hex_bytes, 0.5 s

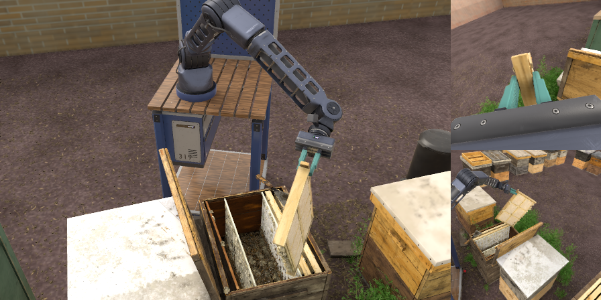R 234 778 956, -40 34 -85, -91 0 42, 25. Camera 1499, 0 59 81, 100 0 0

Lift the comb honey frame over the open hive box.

6DF96A4968247F67E1FF5
